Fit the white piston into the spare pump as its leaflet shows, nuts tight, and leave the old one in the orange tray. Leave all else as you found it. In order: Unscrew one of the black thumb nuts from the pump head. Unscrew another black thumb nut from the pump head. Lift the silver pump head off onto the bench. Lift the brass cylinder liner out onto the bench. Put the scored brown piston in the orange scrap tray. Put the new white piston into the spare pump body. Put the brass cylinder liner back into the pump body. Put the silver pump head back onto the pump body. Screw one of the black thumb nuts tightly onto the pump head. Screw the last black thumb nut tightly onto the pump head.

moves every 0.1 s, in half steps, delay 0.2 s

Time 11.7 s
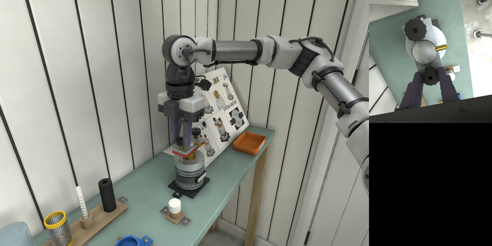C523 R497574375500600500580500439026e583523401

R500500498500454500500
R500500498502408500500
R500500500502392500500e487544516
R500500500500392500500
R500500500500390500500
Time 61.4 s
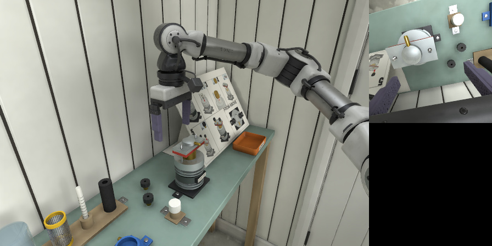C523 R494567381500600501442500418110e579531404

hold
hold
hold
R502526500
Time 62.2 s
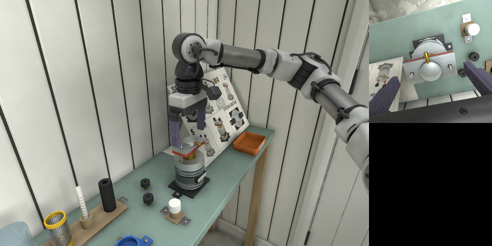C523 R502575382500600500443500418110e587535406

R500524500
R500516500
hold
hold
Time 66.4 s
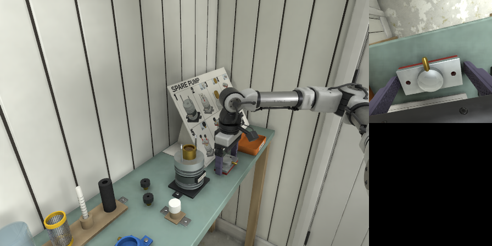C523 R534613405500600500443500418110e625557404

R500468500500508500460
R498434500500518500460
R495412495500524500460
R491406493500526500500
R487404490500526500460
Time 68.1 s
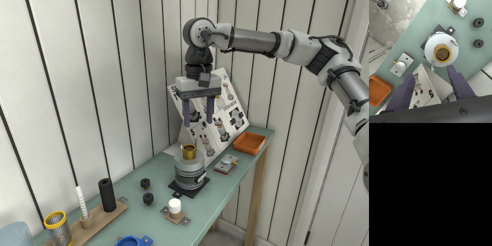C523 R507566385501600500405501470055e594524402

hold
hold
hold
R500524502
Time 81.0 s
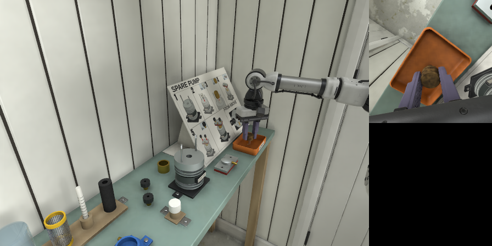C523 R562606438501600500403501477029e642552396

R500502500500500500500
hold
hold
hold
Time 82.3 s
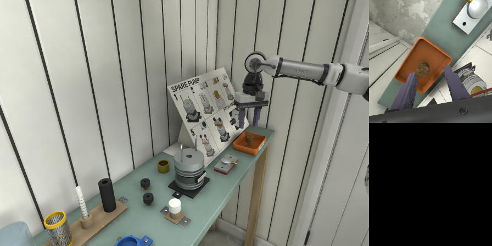C523 R557588431500600500403500477046e639544395

R443450426
R439458424
R437464422
R437470420
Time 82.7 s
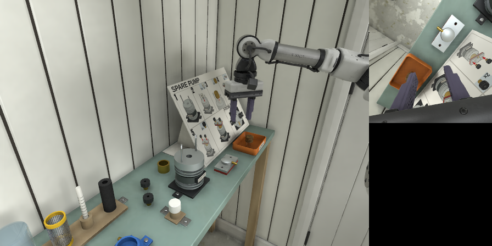C523 R545575416500600500403500477046e633535397

R436476417
R434484417e439462505
R434490417
R434494417e425490515
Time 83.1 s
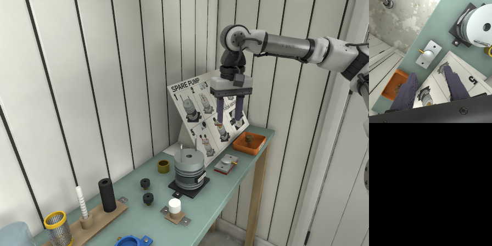C523 R531569399500600500403500477046e621528399

R434500417e416510521
R434508417e415502513
R436514417e411508511
R438522418e405520510
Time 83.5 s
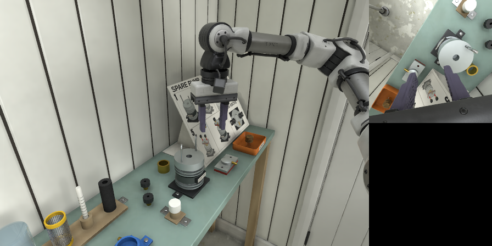C523 R516568380500600500403500477046e605524401

R437534422e409516502
R441546426e416508495
R446556431
R454570444
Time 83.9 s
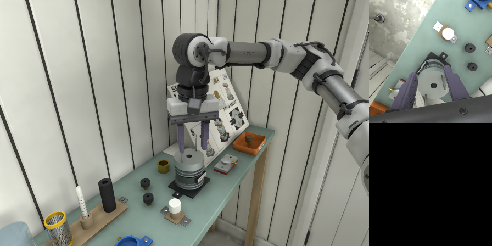C523 R502574363500600500403500477046e585526403

R464580458
R480576475
R490564486
R497536495
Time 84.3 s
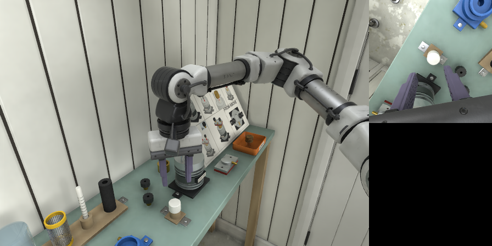C523 R493590351501600500403501477046e570530401

R498512500
hold
R502500500500502500500
hold
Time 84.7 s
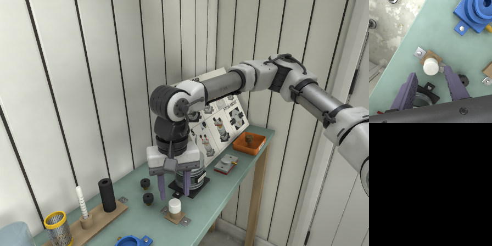C523 R492596350500600500403500477046e567534402

hold
R498524502
R497548504
R498550502
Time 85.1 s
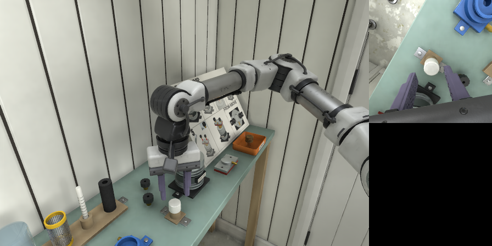C523 R493597350500600500403500478046e567534402

R500536500
R500520500
R500506500
hold
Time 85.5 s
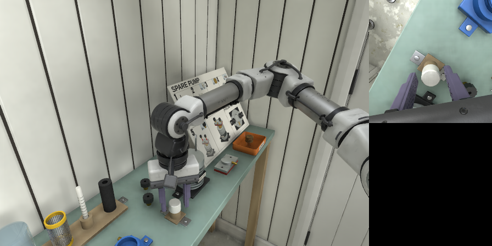C523 R492606351500600500403500477046e566538403

R500498500500500500474
hold
hold
hold
hold
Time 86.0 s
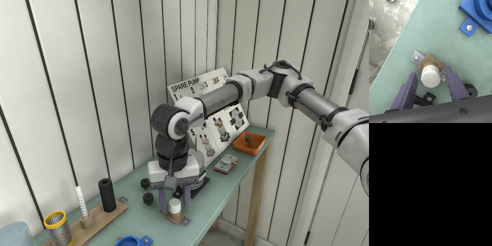C523 R492606351500600500403500477046e566538403

hold
R500496500
R500476500
R500450500
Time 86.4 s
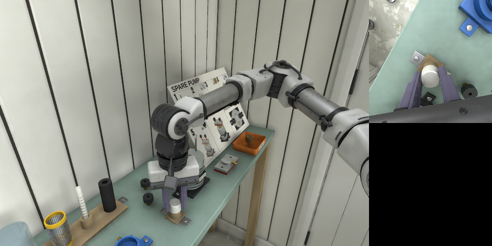C523 R492606351500600500403500477029e566538403

R502424502
R503406507
R505396517
R508396528e518490501
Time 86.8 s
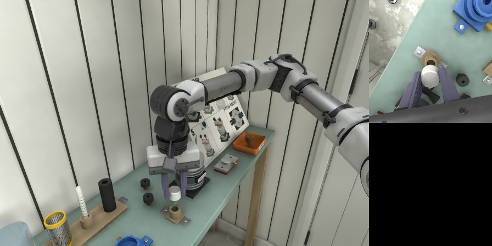C523 R492594351500600500403500477029e567534402

R512402542500500500500e521500505
R517414557
R523432576
R527456589e556486505
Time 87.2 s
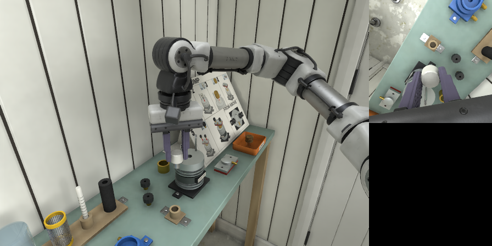C523 R495572358500600500403500477029e572530401

R528492595e559500509
R527526587e552520514
R516556553
R505572519
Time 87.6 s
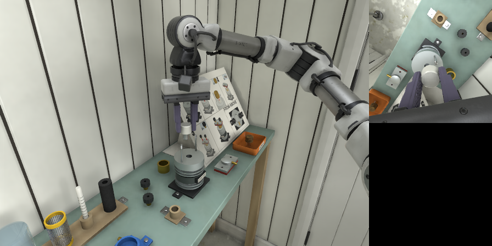C523 R500565378500600500403500477029e583528403

R500566502
R500548498
R500524500
R500508500
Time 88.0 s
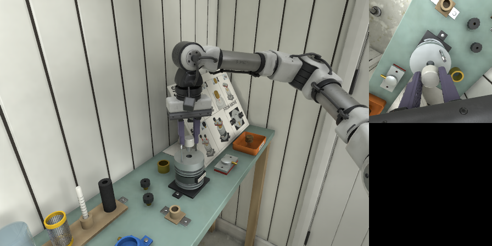C523 R502579382500600500403500477029e588535406

hold
hold
R500502500
R500506500
R500510502
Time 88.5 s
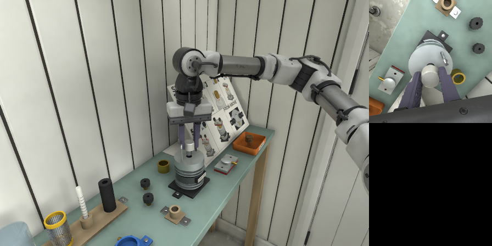C523 R502581382500600500403500477029e588536406

R500514502
R500518500
R500520500
R500520500
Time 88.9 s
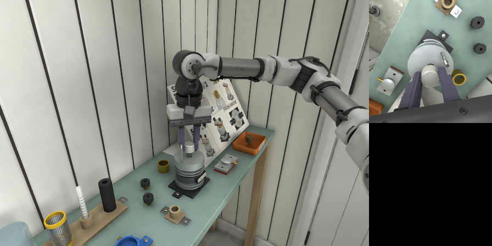C523 R502583382500600500403500477029e588537407

R500518500
R500510500
hold
hold
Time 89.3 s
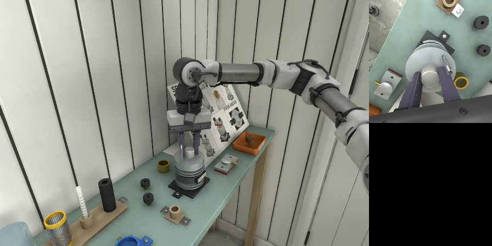C523 R502588382500600500403500477029e588539407

R500504500500500500517
hold
hold
hold
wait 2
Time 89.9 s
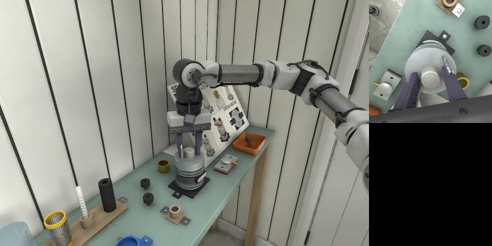C523 R502588382500600500403500477045e588540407

R500480500
R500446500
R489422506500500500510
R473420520
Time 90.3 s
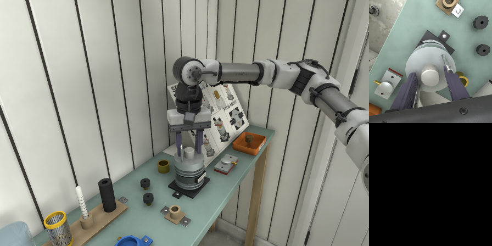C523 R502585382500600500403500477046e588539407

R452448539500498500500
R433490556
R430534560
R437566553
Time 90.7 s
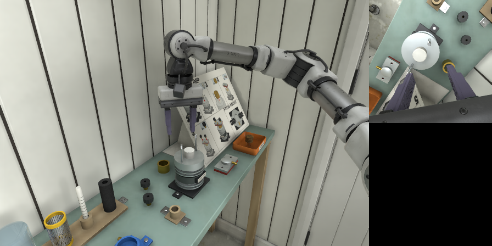C523 R494572388500600500403500477056e583532405

R453586539
R467596527
R481594517
R491582509
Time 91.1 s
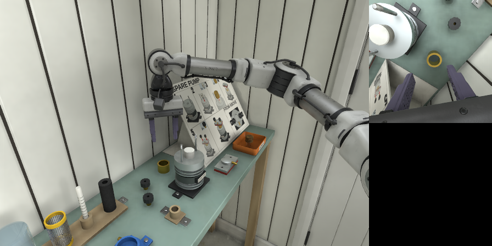C523 R482586398501600500403501477056e572539405

R497556504
R500524500500500502500
hold
R500500500
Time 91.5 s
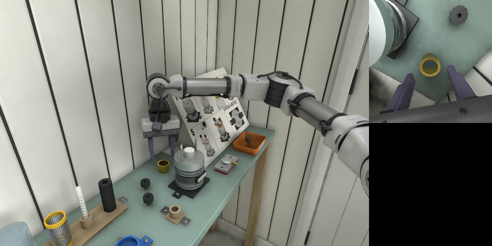C523 R481601400500600500403500477056e571547406

hold
R500514500
R500538500
R500546500
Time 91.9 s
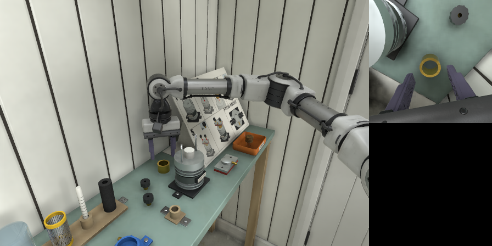C523 R481601400500600500403500477056e571548406

R500532500
R500520500
R500522500
R500520500
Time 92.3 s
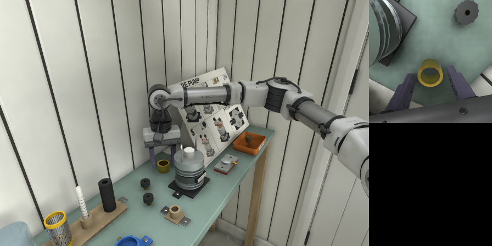C523 R481609400500600500403500477056e571551407

hold
hold
R500500500500500500475
hold
hold
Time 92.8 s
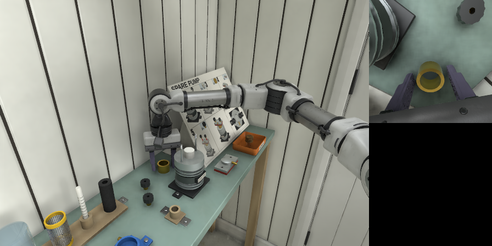C523 R481612400500600500403500477056e571553407

hold
hold
hold
R500496500
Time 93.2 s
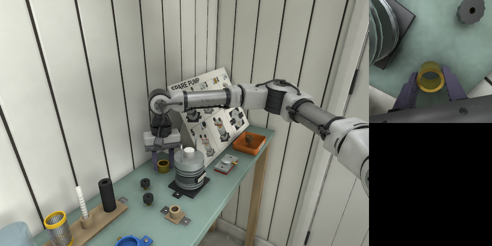C523 R481612400500600500403500477040e571553407

R500476498
R502452498
R507426495
R511408492
R519400485
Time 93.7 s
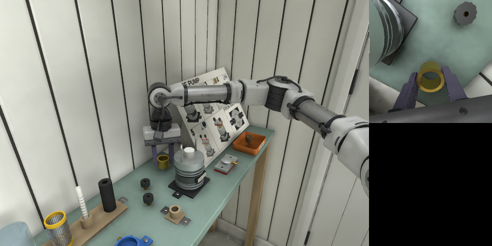C523 R481605400500600500403500477040e571551407

R528402476
R537408467
R547416459
R558430450500500498500
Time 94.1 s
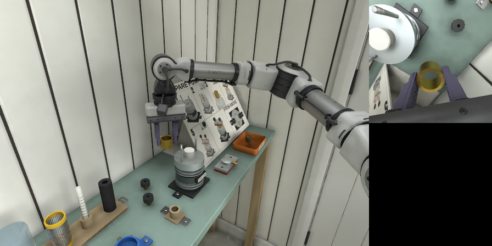C523 R486584396499600500403499477040e575540406

R565448445
R556490454
R539528468
R519546483
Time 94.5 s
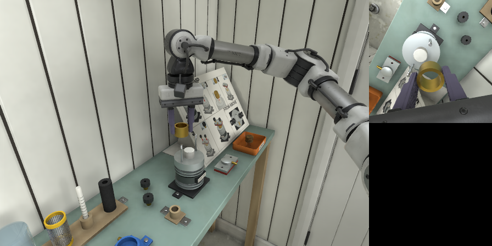C523 R498571385499600501403500477040e583532405

R505542495
R500524500
R500508500
hold
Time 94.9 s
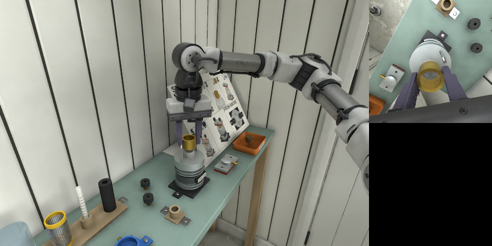C523 R502579382500600500403500477040e588535406

hold
R500502500
R500506502
R500510502
R500514500
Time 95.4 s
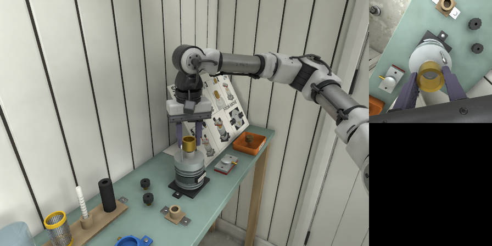C523 R502580382500600500403500477040e588536406

R500518500
R502520500
R500522500
R500520500
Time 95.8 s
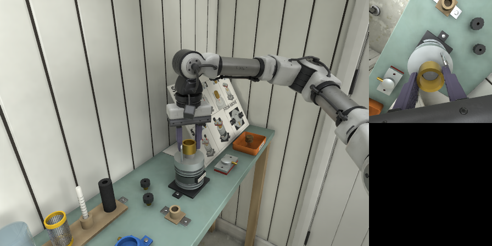C523 R502583382500600500403500477040e588537407

R500512500
hold
hold
R500502500500502500516
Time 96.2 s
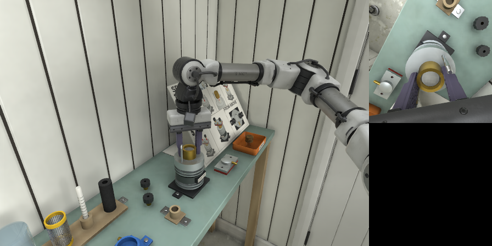C523 R502587382500600500403500477040e588539407

hold
hold
hold
hold
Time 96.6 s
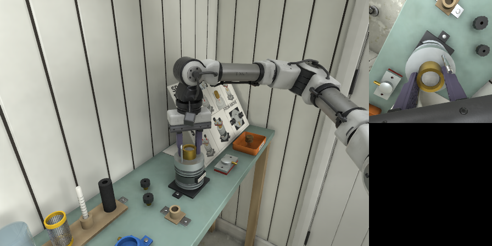C523 R502587382500600500403500477040e588539407

hold
R500482500
R500452500
R506426503500494500500
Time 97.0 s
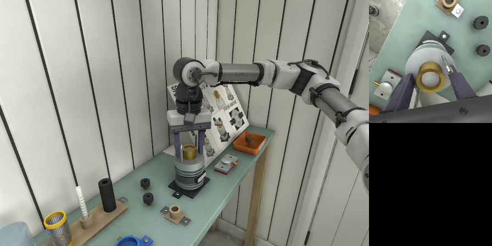C523 R502587382500600500403500478056e588539407

R517414511500486500500
R535424524500478500500
R558448541500472500500
R573478554500470498540e578496496
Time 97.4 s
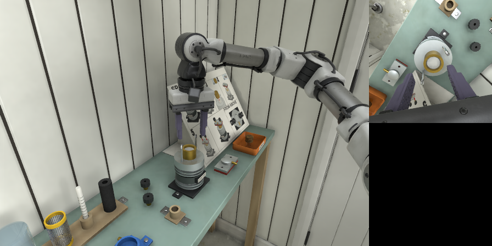C523 R504571384499600500404499471056e589533406

R578506557500468498540e588496491
R575530552500468498540e586514493
R568550547500468500540e581514488
R556568541500468500540e570526491
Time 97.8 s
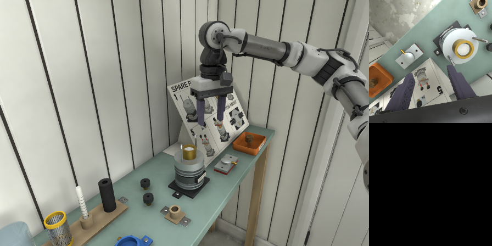C523 R520568395500600500414500449056e605532405

R545580533500470500535e553546498
R535590524500470498500
R524592516500470498500
R513582510500474500500
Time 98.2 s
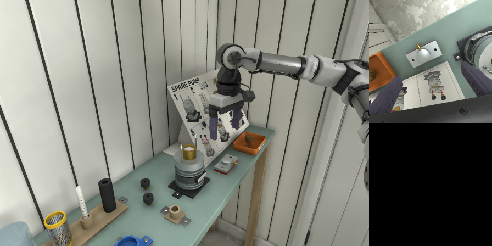C523 R531584403500600500428499431107e620539403

R505570505500478500500
R504548503500484500500
R500522500
R500504500
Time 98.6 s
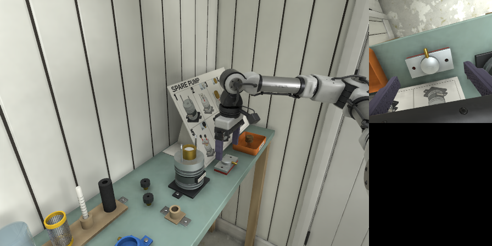C523 R534600405500600499442500418110e624551404

hold
hold
R500524500
R500546502
R500542502
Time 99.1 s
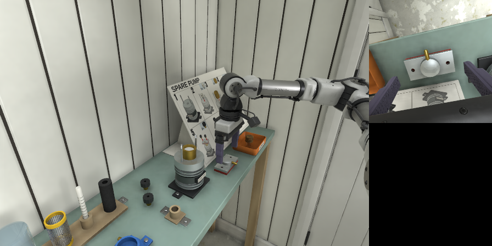C523 R534602405500600500444500417110e624552404

R500524500
R500520498
R500524500
R500516500
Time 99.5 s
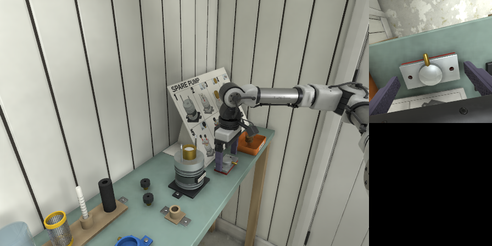C523 R534610405500600500443500417110e625556404

hold
hold
R500500500502500500476
hold
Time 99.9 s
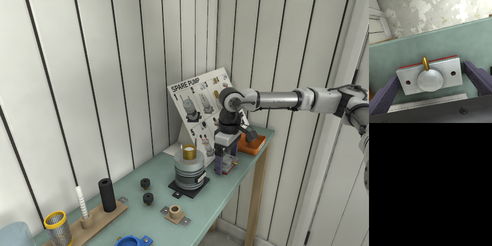C523 R534613405500600500443500418110e625558405

hold
hold
hold
hold
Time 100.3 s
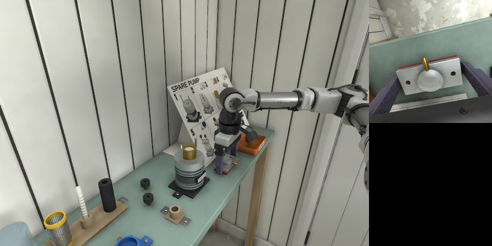C523 R534613405500600500443500418097e625557404

R500496500
R500476500
R500450500
R496422497
R491404495
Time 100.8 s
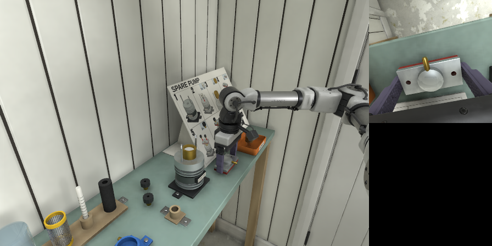C523 R534611405500600500443500418096e625556404

R485396490
R478396483
R469400477
R460406472
